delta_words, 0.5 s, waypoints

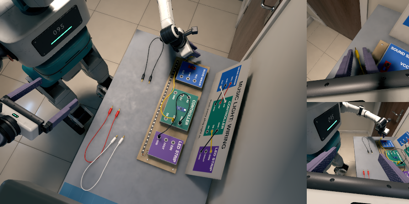R -295 714 297, 42 49 76, 86 4 -50, 128. L 223 1019 645, 56 80 20, 34 0 -94, 30. Camera 1071, 2 94 35, 100 -2 0

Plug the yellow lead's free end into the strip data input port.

R right 0 L down 30 away 5 ccw 9
